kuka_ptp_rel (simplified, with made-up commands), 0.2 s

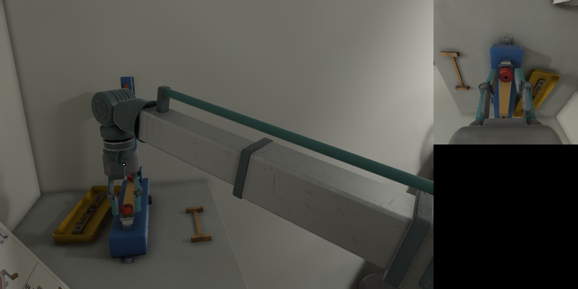R joints 45 101 200 200 0 -101 -140, 650 -593 112, 0 0 -100, 100 9 0, 35. Torso joints 485. Base. Camera 556 68 458, -17 -94 -30, -98 18 -1

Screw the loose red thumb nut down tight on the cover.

PTP_REL {A1 0.00, A2 0.00, A3 0.1, A4 0.1, A5 -0.01, A6 -0.02, A7 -0.40}
GRIP(14.5)
